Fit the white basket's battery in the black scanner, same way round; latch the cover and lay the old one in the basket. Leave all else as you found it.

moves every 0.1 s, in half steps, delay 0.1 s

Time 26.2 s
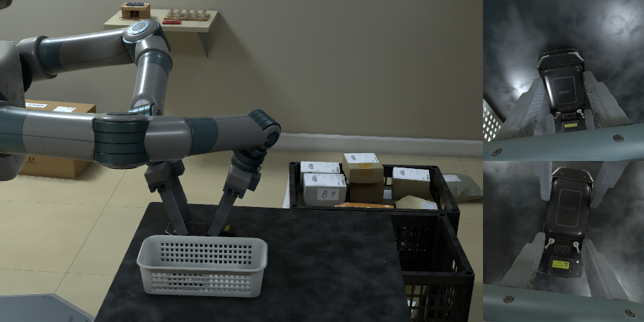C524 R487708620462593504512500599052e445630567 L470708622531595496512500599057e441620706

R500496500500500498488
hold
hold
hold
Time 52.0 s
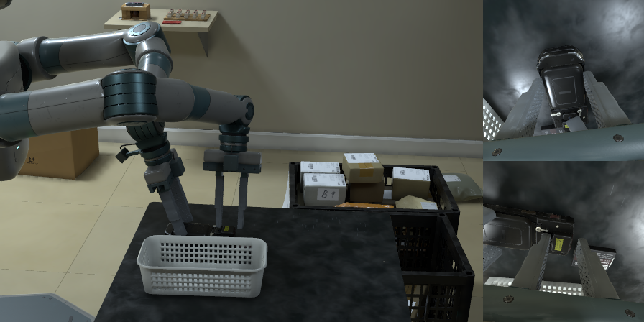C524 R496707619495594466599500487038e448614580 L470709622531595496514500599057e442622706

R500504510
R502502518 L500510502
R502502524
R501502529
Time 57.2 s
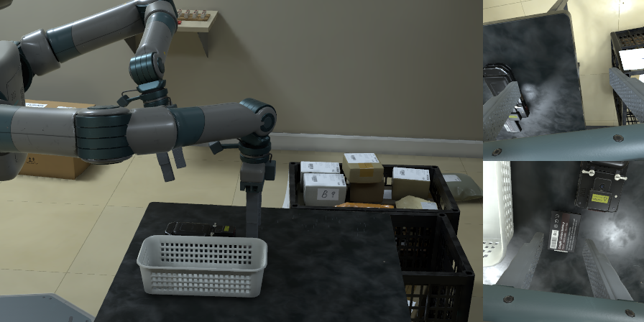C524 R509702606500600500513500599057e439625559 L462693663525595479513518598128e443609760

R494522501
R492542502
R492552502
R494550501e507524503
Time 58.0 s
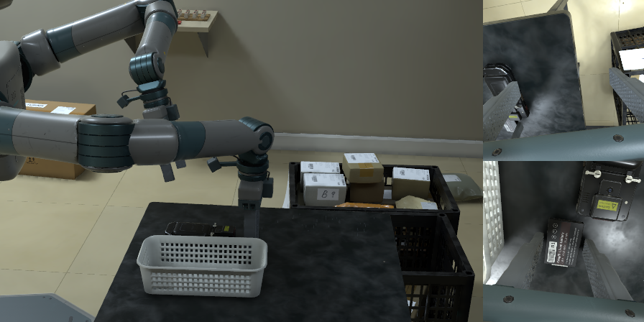C524 R508713606500600500513500599057e439629559 L462693663525595479513518598128e443610760

hold
R498498500500500500484
hold
hold
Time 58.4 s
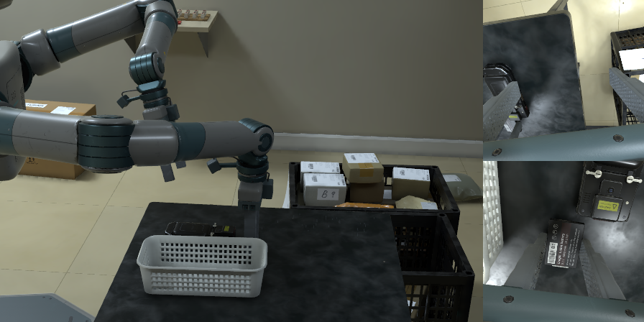C524 R508713606500600500513500599047e439629559 L462693663525595479513518598128e443609760

hold
R498494500
R499478502500500500490
R498454500
R494420499
R486396491
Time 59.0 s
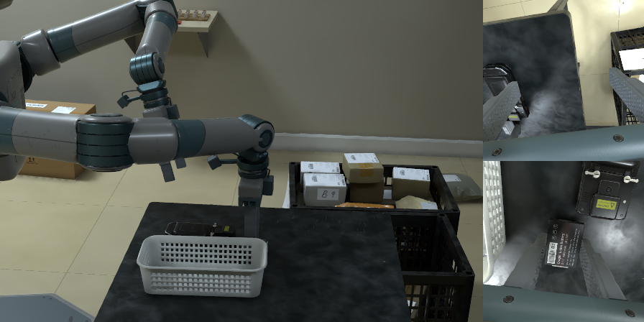C524 R509709606500600500513500599047e439628559 L462693663525595479513518598128e443609760

R467392473500498500500
R445402451500496500500
R422432428500494500500e432478430
R408462413499494502500e417492417
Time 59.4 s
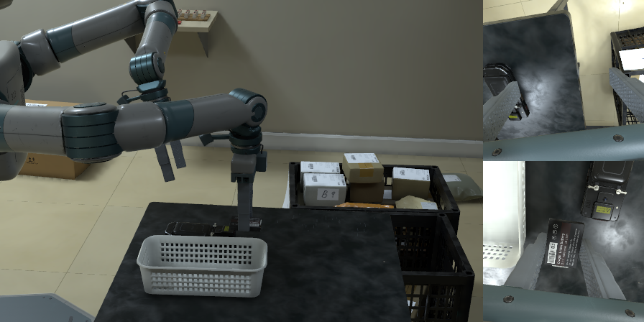C524 R503694601501600500512500599047e434622554 L462693664525595479513518598128e443609760

R398482407499494502500e410508412
R396492405500494502500e404518414
R398494407500494502500e400526416
R403494412500494502500e403526426
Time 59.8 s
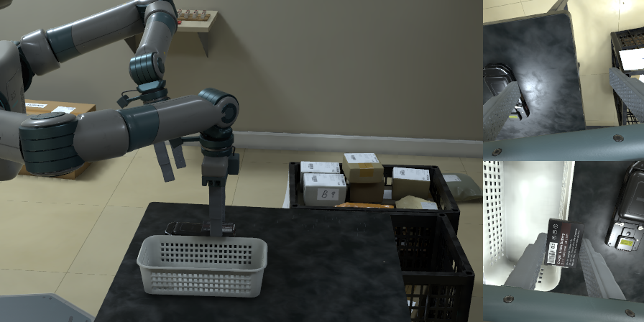C524 R488691587500600500508500600047e419622540 L462693663525595479513518598128e443610760

R419494426
R435496443498496500500
R459496466
hold
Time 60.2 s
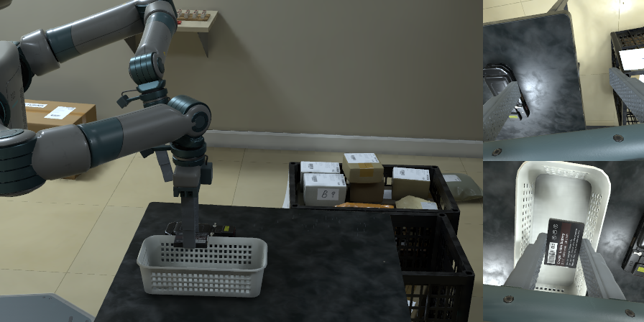C524 R476690575500600500506500600047e405626529 L462693663525595479513518598128e443610760

hold
hold
hold
R498512500
R496528501
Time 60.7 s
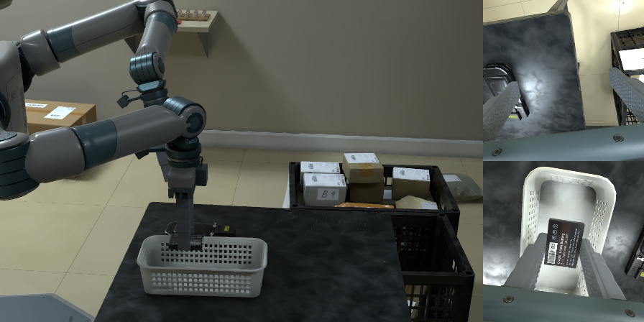C524 R474690574500600500505500600047e403627528 L462693663525595479513518598128e443610760

R496556501
R494574501502500500500
R494586501
R494586499
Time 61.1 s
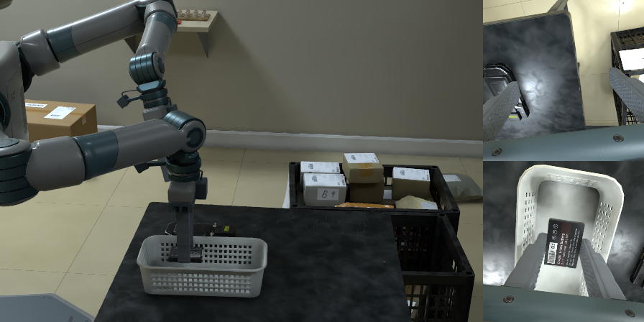C524 R474699574500600500505500600047e402629527 L462693663525595479513518598128e443610760

R496572501e504520499
R496556501e504510501
R499532502e504506501
R499516502500498498510e502506500
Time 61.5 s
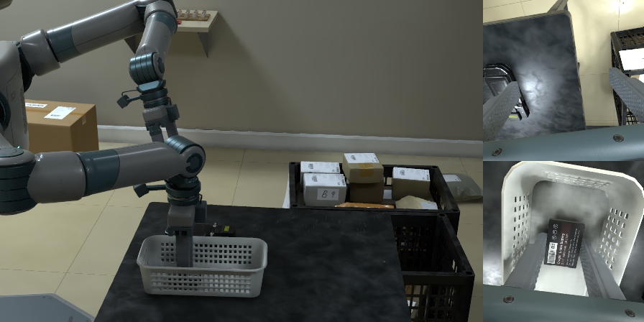C524 R473711573500600501505499600047e402633527 L462693663525595479513518598128e443610760

R498504500500498498508e502500501
Re502500501
R498498500500500500500
R499492502
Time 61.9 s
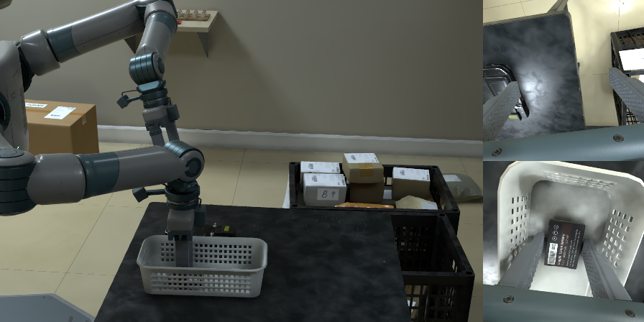C524 R473712573501600500504500600055e402634527 L462693663525595479513518598128e443610760

R499474502
R499450502
R498414500
R498386500
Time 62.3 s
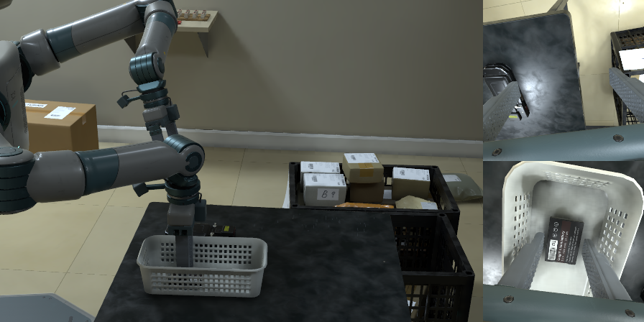C524 R474708573501600501505499600055e402633527 L462693663525595479513518598128e443610760

R498364500
R497362503500500500540e502452510
R497378503500500500540e505454511
R497404503500500500540e507464511
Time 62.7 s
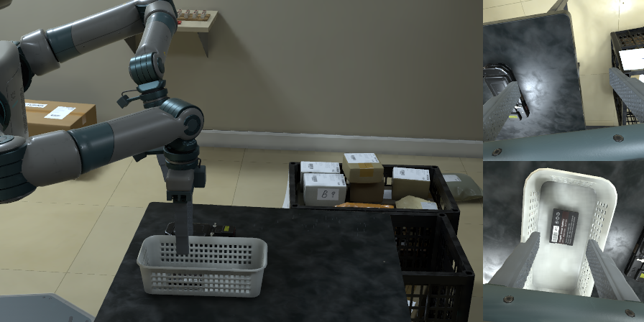C524 R474688573501600501505499600082e401628527 L462693663525595479513518598128e443610760

R496440501498500500533
R498468500
hold
hold
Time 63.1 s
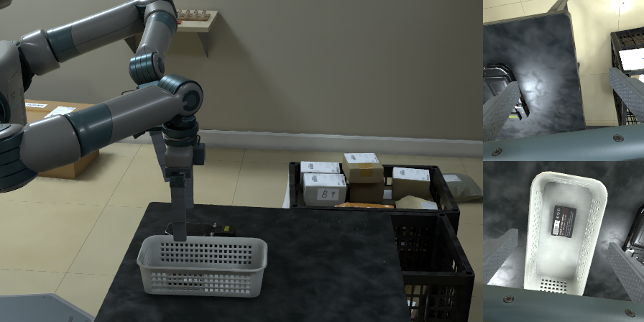C524 R474679573501600500505500600128e402623528 L462693663525595479513518598128e443610760

hold
hold
hold
hold
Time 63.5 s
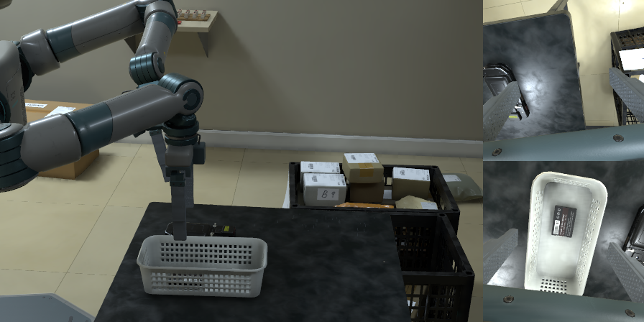C524 R474678573501600500505500600128e402623528 L462693663525595479513518598128e443610760

hold
hold
hold
hold
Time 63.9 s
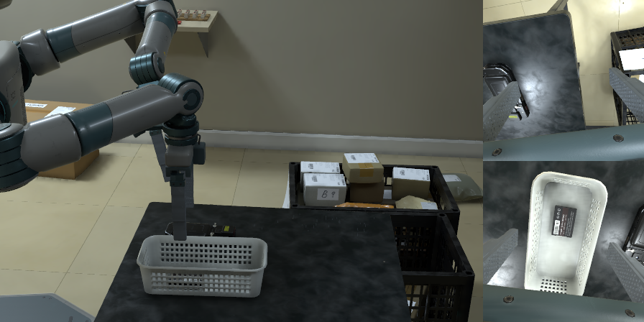C524 R474678573501600500505500600128e402623528 L462693663525595479513518598128e443610760

done
